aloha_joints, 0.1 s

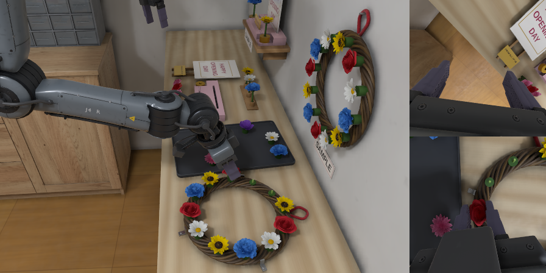R joints -16 -5 21 99 -14 -58 -2, 389 -348 52, 40 -4 -92, -10 -99 0, 29. L joints 35 64 -54 94 -67 -20 -58, 445 405 176, 14 -7 -99, 27 -96 11, 94. Torso joints 616. Base. Camera 74 -872 644, 33 71 -62, 91 -41 0
[0.616, 1.116, -0.936, 1.634, -1.161, -0.355, -1.004, 1.00, -0.286, -0.090, 0.363, 1.727, -0.238, -1.015, -0.037, 0.31, 0.616, 0.000, 0.000, 0.000]

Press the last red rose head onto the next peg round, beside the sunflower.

[0.616, 1.117, -0.937, 1.634, -1.161, -0.355, -1.004, 1.00, -0.286, -0.090, 0.363, 1.727, -0.238, -1.015, -0.037, 0.56, 0.616, 0.000, 0.000, 0.000]
